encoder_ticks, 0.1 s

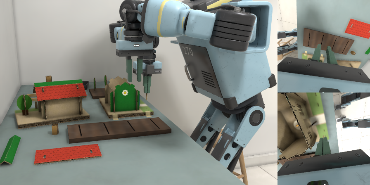R joints 109 6 -95 111 83 -88 15, 338 41 84, 0 -2 -100, -100 0 0, 1. L joints 112 56 -79 113 93 -99 -32, 456 273 186, -1 0 -100, 100 1 -1, 20. Torso joints 429. Base. Camera 695 1144 361, -27 -93 -24, -96 28 1
3285,2120,970,3312,2997,1048,2219,1,3324,2685,1149,3334,3105,918,1679,20,429,0,0,2048

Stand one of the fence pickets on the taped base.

3262,2084,952,3276,2968,1063,2222,0,3323,2685,1149,3334,3105,919,1679,20,429,0,0,2048
